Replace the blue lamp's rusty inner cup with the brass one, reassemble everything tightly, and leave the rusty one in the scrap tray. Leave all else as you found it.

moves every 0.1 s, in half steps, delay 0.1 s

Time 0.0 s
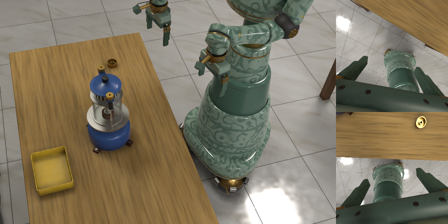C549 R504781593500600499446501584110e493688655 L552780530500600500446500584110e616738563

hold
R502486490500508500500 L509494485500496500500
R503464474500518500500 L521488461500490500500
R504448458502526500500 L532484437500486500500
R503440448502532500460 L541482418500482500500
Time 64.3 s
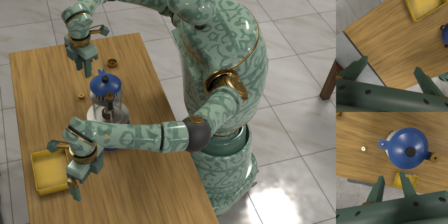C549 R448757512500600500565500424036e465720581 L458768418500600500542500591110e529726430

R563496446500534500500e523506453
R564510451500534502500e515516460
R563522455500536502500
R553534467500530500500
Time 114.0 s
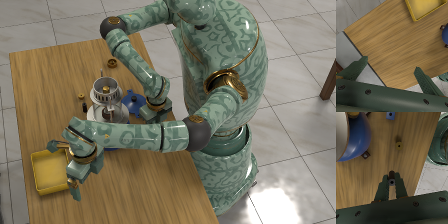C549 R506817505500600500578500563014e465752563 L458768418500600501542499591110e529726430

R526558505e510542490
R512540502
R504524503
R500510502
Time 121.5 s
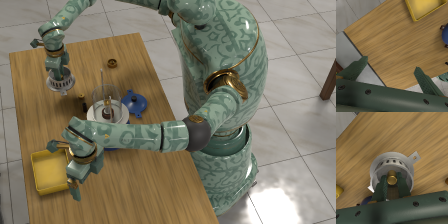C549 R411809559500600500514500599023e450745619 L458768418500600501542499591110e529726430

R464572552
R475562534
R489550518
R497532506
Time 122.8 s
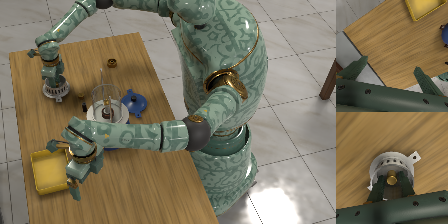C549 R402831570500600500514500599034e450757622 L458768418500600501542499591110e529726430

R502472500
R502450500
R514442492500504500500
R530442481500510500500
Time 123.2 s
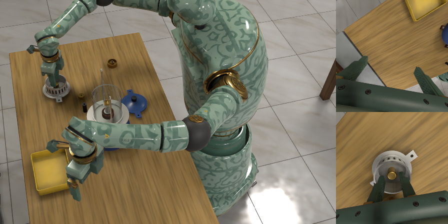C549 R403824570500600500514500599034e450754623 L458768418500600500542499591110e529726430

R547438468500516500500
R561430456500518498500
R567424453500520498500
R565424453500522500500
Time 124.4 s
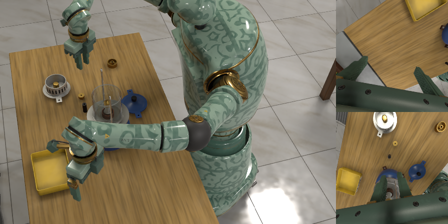C549 R440774542500600500556500583025e455726614 L458768418500600500542500591110e529726430

R568432451498520500500e516470458
R577448447500522500500
R583476444500522500500
R587502447500520500500
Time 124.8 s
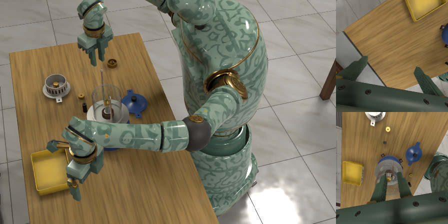C549 R456761531500600500569500572025e459718604 L458768418500600500542500591110e529726430

R577522455500518500500
R561536466500514500500
R534548482500508500500
R509554496
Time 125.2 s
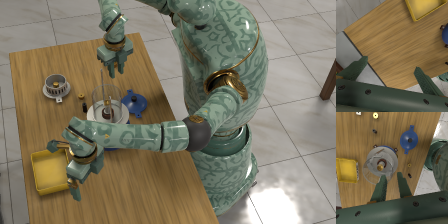C549 R471767522500600501577500563025e460720593 L458768418500600501542499591110e529726430

R500556502
R500556502
R502556500
R502554500
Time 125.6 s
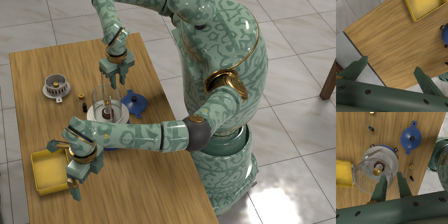C549 R471780522500600500578500563025e457727593 L458768418500600501542500591110e529726430

R500544500
R502532502
R502514502
hold
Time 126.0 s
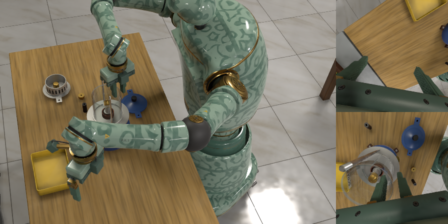C549 R472789522500600500578500563025e455733592 L458768418500600501542499591110e529726430

hold
R500500500500500500475
hold
hold
hold
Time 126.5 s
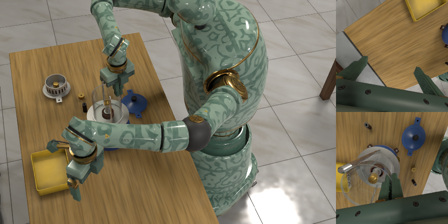C549 R471789522500600500578500563003e455733592 L458768418500600501542499591110e529726430

hold
hold
R502476500
R502452500
R502440500
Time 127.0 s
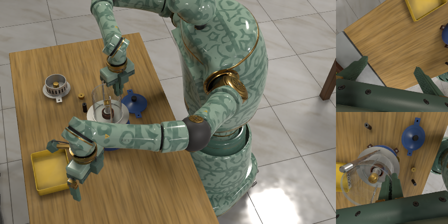C549 R471787522500600501578500563003e455732592 L458768418500600501542499591110e529726430

R502436500
R502434500
R500438500
R492442499
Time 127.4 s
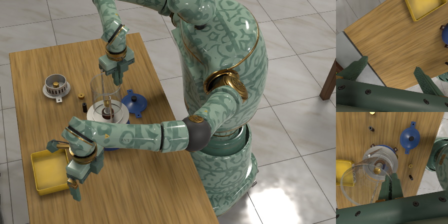C549 R471773522500600501578499563003e458724593 L458768418500600501542499591110e529726430

R479452494
R446468486498500500500
R414484480
R399504484
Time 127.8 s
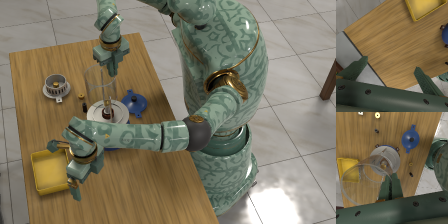C549 R465763520501600501578499563003e461718592 L458768418500600500542500591110e529726430

R400524490
R409548500
R419568508
R434582514e472558507
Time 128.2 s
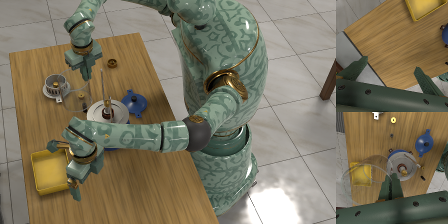C549 R444769518501600500578499563003e460722587 L458768418500600500542500591110e529726430

R447592521
R461598525
R469598527
R475600524
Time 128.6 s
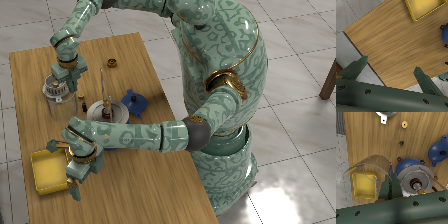C549 R431789522501600500578499563003e454735590 L458768418500600500542500591110e529726430

R478600518
R486588510500500502500
R493570503
R500546500
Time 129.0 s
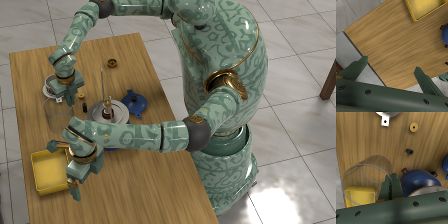C549 R426811525501600500578499563003e451748593 L458768418500600501542499591110e529726430

R502524500
R502508502
hold
hold
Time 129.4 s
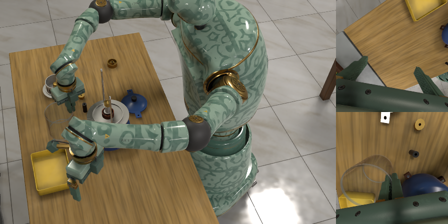C549 R426818525500600500578500563003e451752593 L458768418500600501542500591110e529726430

hold
R502500500500500500522
hold
hold
hold
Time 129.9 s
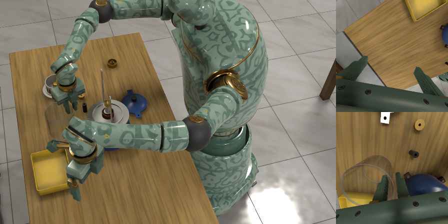C549 R426818526500600500578500563025e451752593 L458768418500600501542499591110e529726430

R502486500
R502462500
R502448500500504500500
R502448498500512500500
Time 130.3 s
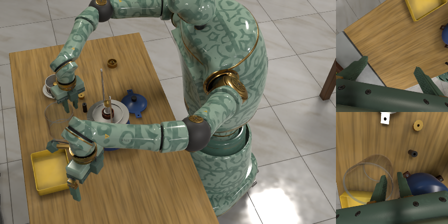C549 R426814526500600500578500563025e451750593 L458768418500600501542499591110e529726430

R506456499500522500500
R511462498500530500500
R515468497500534500500
R519470495500536500500
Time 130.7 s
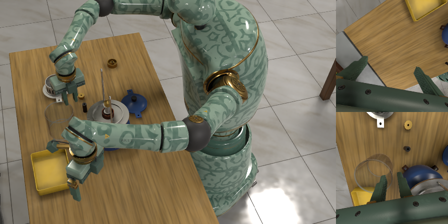C549 R427804525500600500587500550025e452744594 L458768418500600501542499591110e529726430

R520470493500536500500
R520470491500534500500
R520470491500534500500
R520472491500534500500
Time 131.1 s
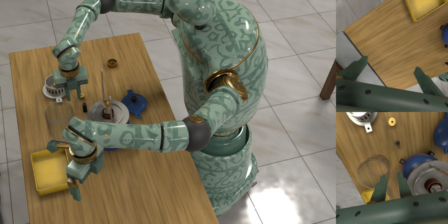C549 R431798524500600500597500525025e452741593 L458768418500600501542499591110e529726430

R520472491500534500509
R520470491500536500500
R520472491500536500500e503494494
R522474490500534500500e503496492
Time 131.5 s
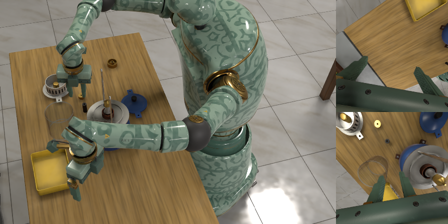C549 R435792522500600500600500498034e453738592 L458768418500600501542499591110e529726430

R526478491500534500500
R530482489500534500500
R530486489500534500500
R530488491500534500500
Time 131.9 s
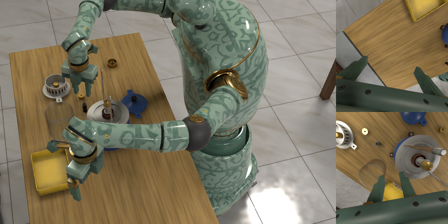C549 R441787519500600500596500471034e454737591 L458768418500600501542499591110e529726430

R534492492500534500500
R534494492500534500500
R534496492500534500500
R534496492500536500500
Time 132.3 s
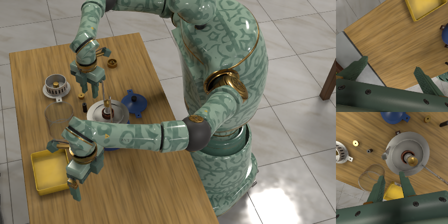C549 R448785517500600500584500447034e454736589 L458768418500600501542499591110e529726430

R536498492500536500500
R536500492500534500500
R534502494500534498500
R536502494500536498500
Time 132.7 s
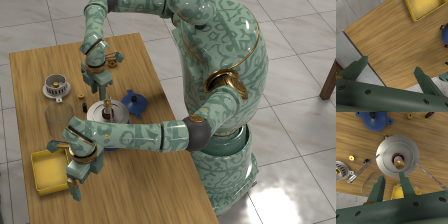C549 R456785515499600500567500426034e455737588 L458768418500600501542499591110e529726430

R530512493500530500500
R519528495500518500500
R508536499500510500500
R504532501
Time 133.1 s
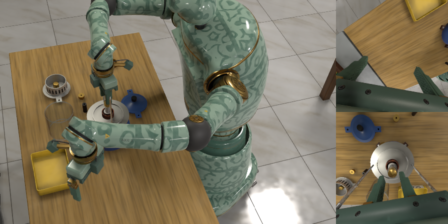C549 R462788514500600500549500413034e454741586 L458768418500600501542500591110e529726430

R502520500
hold
hold
hold
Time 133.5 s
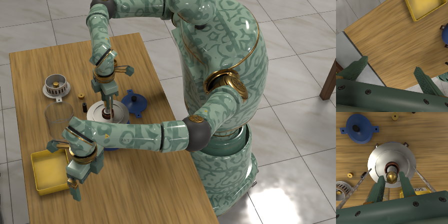C549 R462793514500600500548500412034e454744586 L458768418500600501542499591110e529726430

R502500502500540500500e498512498
R502500502500582500500
R500500500500596500500
R500498500502596500500
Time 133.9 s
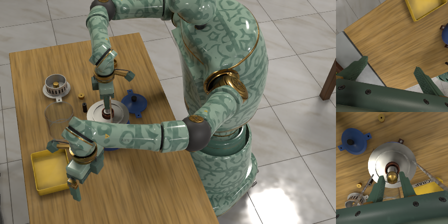C549 R462793514500600499510499400034e454746586 L458768418500600501542499591110e529726430

R502498500502598500500e499524494
R502498500500598502500
R502500500500596502500
R502500500502598500500
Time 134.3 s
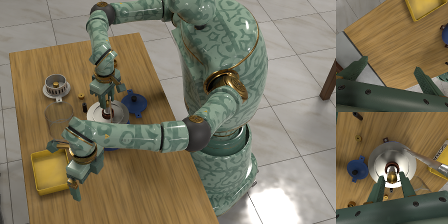C549 R462793514500600500439500421034e453751585 L458768418500600500542499591110e529726430

R502500500502596500500
R502498500500596500500
R502498500500596500500
R502500500500592502500
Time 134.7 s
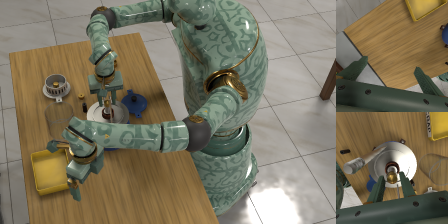C549 R462793514500600500401500483034e453755584 L458768418500600501542499591110e529726430

R502500500500556502500
hold
hold
R502498502500500500466
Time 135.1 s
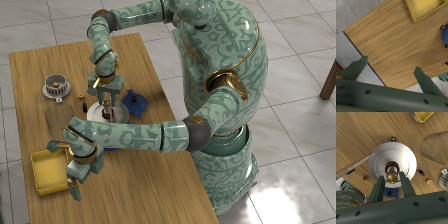C549 R462793514500600500402500518034e454758583 L458768418500600501542499591110e529726430

hold
hold
hold
R502498500500492498500
R502498500500454498500
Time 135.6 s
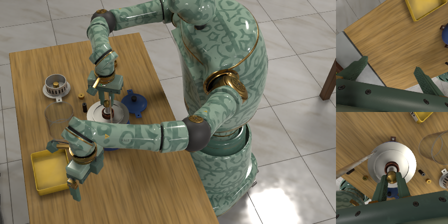C549 R462793514499600500402500518021e454758583 L458768418500600501542499591110e529726430

R502498500500412498500
R502498500500396498500
R502498500500394498500
R502498500500392498500
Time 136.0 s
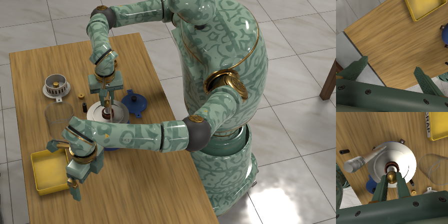C549 R462793514499600500407499464021e453754584 L458768418500600500542500591110e529726430

R502498500500396498500
R502498500502396498500
R502498500502394498500
R502498500502392498500
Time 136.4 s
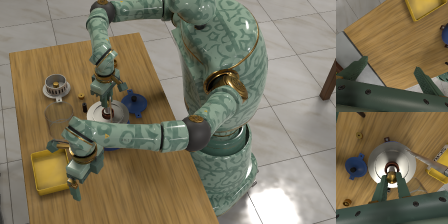C549 R462793514500600499462499407021e453748585 L458768418500600500542500591110e529726430

R502498500502396498500
R502498500502394498500
R502498500500392500500
R502498500500392500500
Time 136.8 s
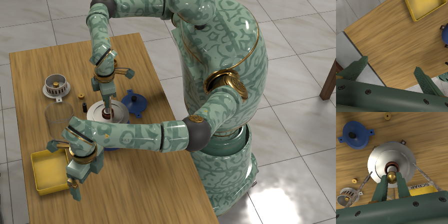C549 R462793514500600500542500409021e454743586 L458768418500600500542500591110e529726430

R502498500500394500500e502488498
R502498500500396500500
R502498500500394500500
R502498500500392500500
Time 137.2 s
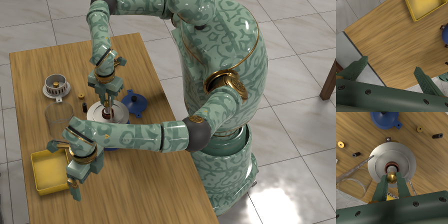C549 R462793514500600500595500469021e455739586 L458768418500600500542500591110e529726430

R502498502500392500500
R502498502500394498500
R502498502500394498500
R502498500500396498500
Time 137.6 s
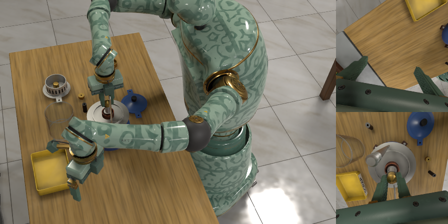C549 R462793514500600500587500549021e456735586 L458768418500600501542499591110e529726430

R502498500500394498500
R502498500500394498500
R502498502500394498500
R500498502500394498500
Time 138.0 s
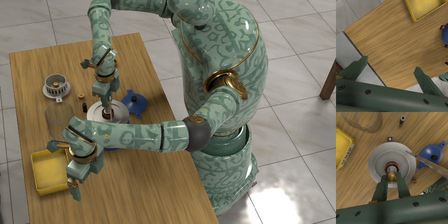C549 R462793514500600500524501597021e457733586 L458768418500600500542500591110e529726430

R500498500500392498500
R500498500500392500500
R500498500500400500513
R500498500500438500500
